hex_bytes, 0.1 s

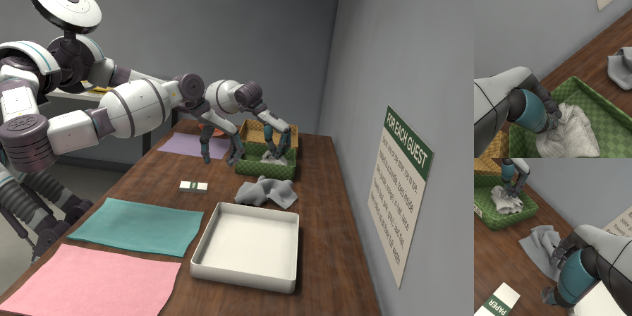R -13 471 1318, 0 100 -1, 98 0 18, 49, tips 21 23 153, 30 93 154, 6 93 154. L 202 534 1609, 11 99 -4, -94 12 30, 0, tips 18 -51 153, 32 -61 154, 5 -63 155. Base. Camera 1402, 3 33 94, 100 -9 0

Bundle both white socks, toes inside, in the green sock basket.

80080080080080080095B8008008008008008008008008007FF8187DD7CD7FE801FFF800800800800800800800800800800800800
